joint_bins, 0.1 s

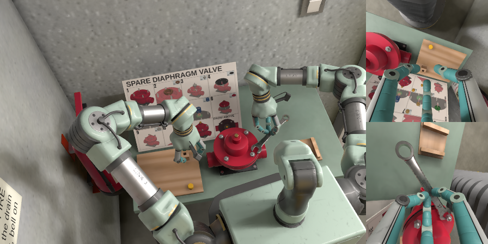R joints 86 32 -95 95 -121 120 53, 448 -176 128, -32 -10 -94, -82 52 22, 3, tips 0 -4 145, 16 10 147, -6 3 146. L joints 128 28 -131 123 -88 66 -172, 404 142 217, 0 0 -100, -63 77 0, 34, tips 0 25 147, 22 -12 146, -21 -12 147. Torso joints 388. Camera -220 238 1307, 57 -9 -82, -29 -95 -10

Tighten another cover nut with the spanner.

128 127 128 129 128 128 129 72 128 128 128 128 128 128 128 128 128 128 128 128 128 128 128 128 61 128 128 128 128 128 128 128 128 128 128
